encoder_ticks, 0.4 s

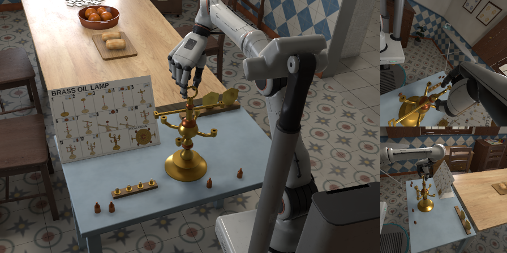R joints -9 26 64 -18 137 -166, 554 185 1130, -1 0 -100, -62 79 1, 22, tips 23 37 177, 26 102 179, 8 60 99, -15 56 88, -31 55 80. Torso joints 462. Camera -686 578 1975, 75 -24 -62, -27 -96 5
1947,2345,2775,1838,3609,160,22,23,37,177,26,102,179,8,60,99,-15,56,88,-31,55,80,462

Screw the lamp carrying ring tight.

1947,2345,2776,1838,3609,160,7,24,44,177,30,88,178,8,57,91,-14,54,84,-30,54,78,462
